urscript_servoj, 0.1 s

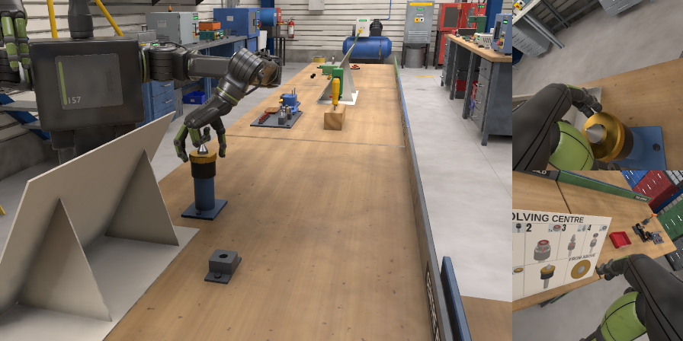R joints 116 40 -71 104 84 -104 62, 456 -150 374, 0 0 -100, 100 0 0, 96, tips 15 -12 123, 24 105 124, 6 106 125, -10 40 66, -21 39 60. L joints 85 52 -77 91 119 -82 -62, 461 199 143, 1 1 -100, 18 98 1, 71, tips 15 -3 125, 24 -90 125, 6 -90 125, -10 -40 58, -22 -40 53. Torso joints 429. Base. Camera 1458 -117 466, -86 39 -33, 41 91 -1
servoj([2.0221, 0.6962, -1.2332, 1.8137, 1.4736, -1.8079, 1.0817]) # right
rq_move(0) # right
set_thumb([0.015, -0.012, 0.123]) # right
set_index([0.024, 0.105, 0.124]) # right
set_middle([0.006, 0.106, 0.125]) # right
set_ring([-0.010, 0.040, 0.066]) # right
set_little([-0.021, 0.039, 0.060]) # right
servoj([1.4850, 0.9078, -1.3380, 1.5802, 2.0732, -1.4328, -1.0880]) # left
rq_move(65) # left
set_thumb([0.015, -0.003, 0.125]) # left
set_index([0.024, -0.090, 0.125]) # left
set_middle([0.006, -0.090, 0.125]) # left
set_ring([-0.010, -0.040, 0.058]) # left
set_little([-0.022, -0.040, 0.053]) # left
set_torso([0.429])
set_base([0.000, 0.000, 0.0000])

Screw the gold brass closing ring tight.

servoj([1.9918, 0.7068, -1.2316, 1.8547, 1.4481, -1.7685, 1.1548]) # right
rq_move(35) # right
set_thumb([0.015, -0.002, 0.124]) # right
set_index([0.024, 0.098, 0.125]) # right
set_middle([0.006, 0.094, 0.125]) # right
servoj([1.5080, 1.0430, -1.3866, 1.7923, 1.9105, -1.1545, -0.5996]) # left
rq_move(59) # left
set_thumb([0.015, -0.002, 0.125]) # left
set_index([0.023, -0.092, 0.125]) # left
set_middle([0.006, -0.091, 0.125]) # left
set_ring([-0.010, -0.041, 0.062]) # left
set_little([-0.021, -0.040, 0.057]) # left
set_torso([0.430])
